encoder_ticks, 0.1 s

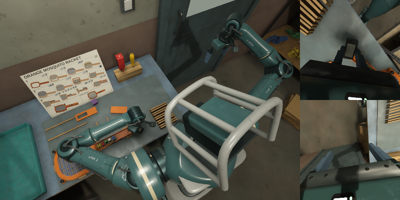R joints 126 74 -99 103 -74 113 -149, 382 -398 325, 0 0 -100, 0 100 0, 110. L joints 74 44 -86 136 -103 93 -55, 290 128 96, 0 -1 -100, -55 84 -1, 33. Torso joints 379. Base. Camera 28 225 989, 38 -25 -89, -48 -88 3
3477,2893,926,3214,1201,3331,349,110,2894,2547,1069,3597,877,3104,1420,33,379,0,0,2048

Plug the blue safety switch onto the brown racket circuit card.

3477,2893,926,3215,1201,3331,349,110,2885,2584,1078,3597,875,3103,1489,0,379,0,0,2048
